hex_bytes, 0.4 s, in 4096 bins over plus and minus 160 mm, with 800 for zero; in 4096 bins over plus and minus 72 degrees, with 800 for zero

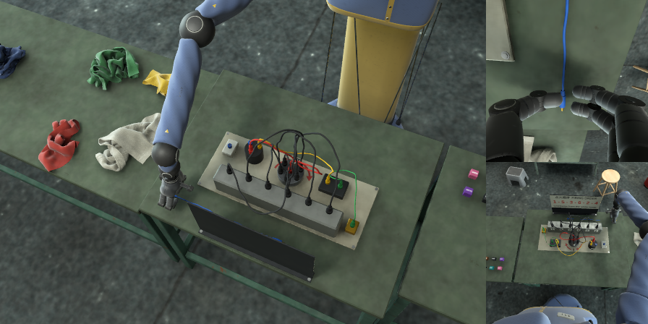R -435 1741 786, -15 99 2, -42 -5 -90, 14, tips 0 -19 158, 15 18 160, -15 17 160. Base. Camera 2623, -8 88 47, 100 9 0

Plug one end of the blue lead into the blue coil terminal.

7E47DE81D800800800E90800800800800800800800800800800800800
